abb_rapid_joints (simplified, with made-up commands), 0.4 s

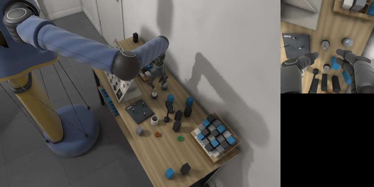R joints 91 54 -114 98 -67 -5 120, 736 -428 155, 1 -3 -100, 97 24 1, 52, tips 0 -38 176, 15 36 178, -15 36 178. Torso joints 892. Base. Camera 246 -1257 1296, 24 56 -79, 92 -40 0
MoveAbsJ [90.9,53.8,-114.2,98.3,-67.3,-4.8,120.1], v10, fine, tool0;
g_MoveTo 51.9;
Set_thumb [0.0,-37.9,176.4];
Set_index [15.2,36.5,178.2];
Set_middle [-15.2,36.4,177.8];
Set_torso [891.9];
Set_base [0.0,0.0,0.0];

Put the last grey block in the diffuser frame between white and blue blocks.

MoveAbsJ [91.3,63.4,-115.4,103.8,-66.7,-6.7,112.5], v300, fine, tool0;
g_MoveTo 52.0;
Set_thumb [0.0,-38.0,176.4];
Set_index [15.2,36.6,178.1];
Set_middle [-15.2,36.5,177.7];
Set_torso [890.7];
Set_base [0.0,-0.2,0.0];
